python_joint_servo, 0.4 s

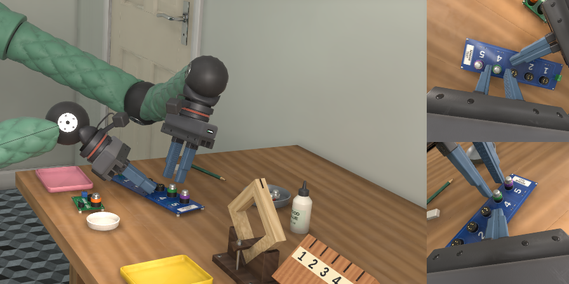R joints 58 2 -64 86 -145 57 22, 843 351 21, 52 63 -58, 77 -63 0, 0. L joints 55 45 -36 85 -101 102 -56, 876 389 52, 4 -34 -94, -99 -11 0, 25. Torso joints 512. Camera 1938 -394 523, -74 61 -29, 62 78 7
right.servo_j([1.013, 0.027, -1.110, 1.495, -2.532, 0.998, 0.382])
right.gripper.move(0.000)
left.servo_j([0.968, 0.781, -0.636, 1.479, -1.763, 1.776, -0.976])
left.gripper.move(0.025)
torso.move(0.512)

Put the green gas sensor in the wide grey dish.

right.servo_j([1.012, 0.024, -1.117, 1.479, -2.524, 1.007, 0.377])
left.servo_j([0.954, 0.781, -0.641, 1.477, -1.768, 1.759, -0.983])
torso.move(0.511)
